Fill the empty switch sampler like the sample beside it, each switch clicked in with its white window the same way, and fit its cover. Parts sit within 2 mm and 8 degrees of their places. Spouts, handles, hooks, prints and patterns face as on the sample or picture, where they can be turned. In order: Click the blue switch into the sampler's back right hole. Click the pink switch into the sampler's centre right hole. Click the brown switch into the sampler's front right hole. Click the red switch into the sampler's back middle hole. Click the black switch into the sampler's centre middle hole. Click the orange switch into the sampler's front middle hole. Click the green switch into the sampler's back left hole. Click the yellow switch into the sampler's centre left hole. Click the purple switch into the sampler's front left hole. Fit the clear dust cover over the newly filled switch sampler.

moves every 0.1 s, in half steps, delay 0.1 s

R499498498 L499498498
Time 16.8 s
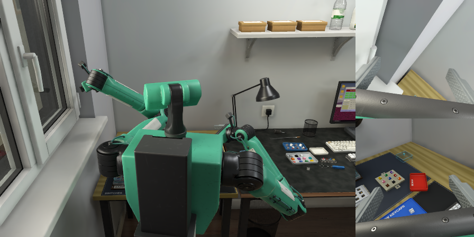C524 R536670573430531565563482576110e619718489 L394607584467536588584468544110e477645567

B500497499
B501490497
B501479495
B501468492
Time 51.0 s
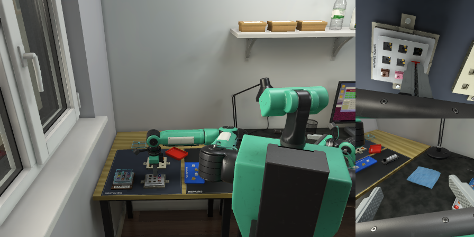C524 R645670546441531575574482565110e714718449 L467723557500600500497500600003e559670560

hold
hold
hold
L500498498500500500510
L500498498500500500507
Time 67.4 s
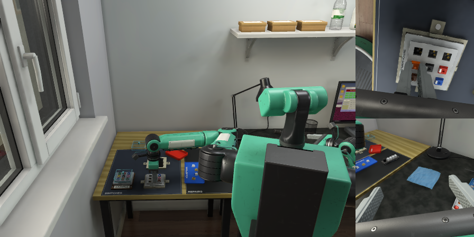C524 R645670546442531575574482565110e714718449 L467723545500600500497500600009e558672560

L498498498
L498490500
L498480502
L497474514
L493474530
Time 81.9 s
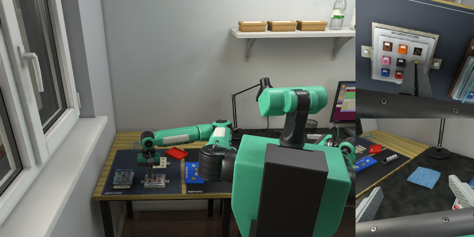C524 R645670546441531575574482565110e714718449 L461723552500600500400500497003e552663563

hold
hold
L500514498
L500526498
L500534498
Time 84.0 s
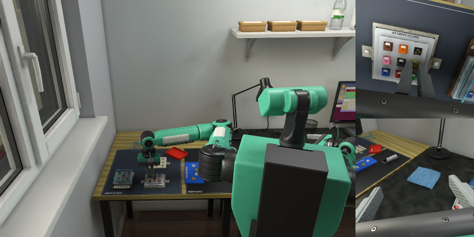C524 R645670546442531575574482565110e714718449 L461722552500600500400500497009e552663564

L497476532
L495480560
L493486582
L494492596
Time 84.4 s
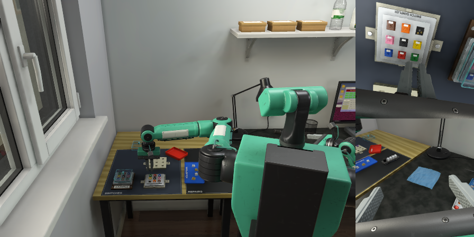C524 R645670546442531575574482565110e714718449 L460717561500600500400500497009e552659564

L493496604
L493498608502502500500
L493502604
L494506598
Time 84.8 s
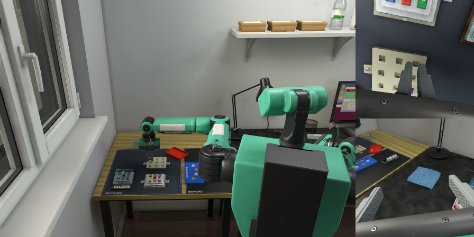C524 R645670546442531575574482565110e714718449 L458717584500600499400500498009e549657565

L494510590
L494518570
L496524546
L498526520
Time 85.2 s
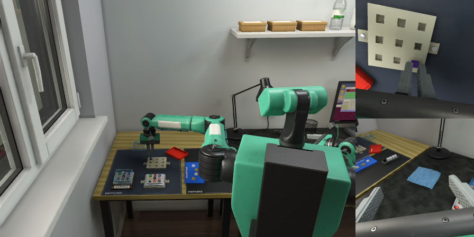C524 R645670546442531575574482565110e714718449 L457720601500600499400500498009e543658566

L500524504
L500520498
L500514498
L500508498
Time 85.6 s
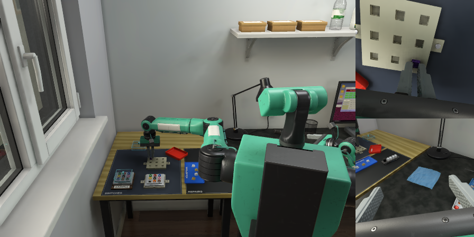C524 R645670546442531575574482565110e714718449 L457726603500600500400500498009e541661566

hold
hold
L498498496
L499496494
hold
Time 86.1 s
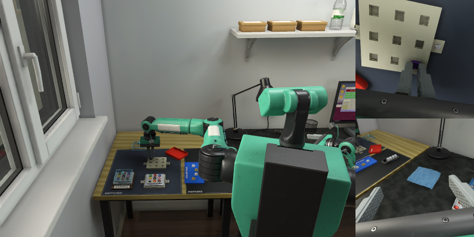C524 R645670546442531575574482565110e714718449 L457726603500600500400500498009e541661566

L500496496500500500497
hold
L500496498500500500497
L500490498
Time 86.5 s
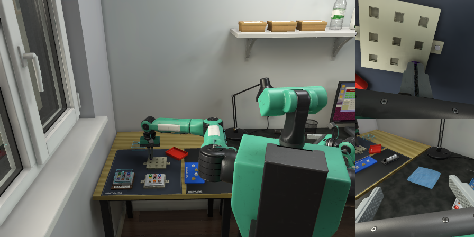C524 R645670546442531575574482565110e714718449 L457726603500600500400500498003e541661566

L500482498
L500474498500500500506
L500466496500504500500
L502464480500514500500e512492499
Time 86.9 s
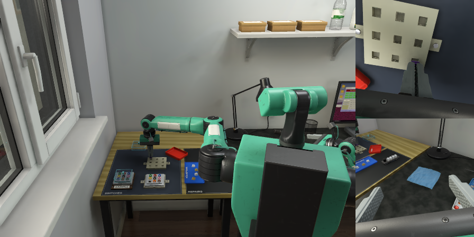C524 R645670546442531575574482565110e714718449 L457722603500600500400500498003e541659566

L503466460500530500500e520494498
L506472432500552500500e528496496
L506480406500570500500e531506495
L507490388498584500500e533514493
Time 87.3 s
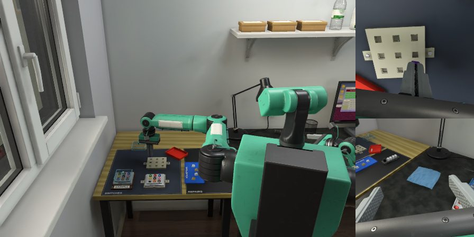C524 R645670546442531575574482565110e714718449 L457715592500600501404500527003e545657566

L508494378498592500500e529516492
L508498378498594500500e523522492
L506500376498594500500
L508504382498590500500
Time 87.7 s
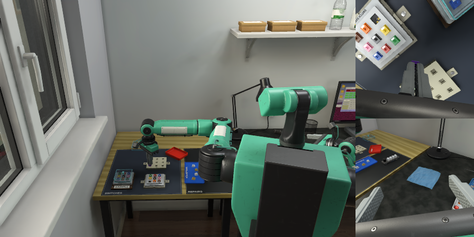C524 R645670546441531575574482565110e714718449 L460715563500600501449499586003e552662564

L507506394498582500500
L505510420498562500500
L503514446498542498500
L502520472498522498500
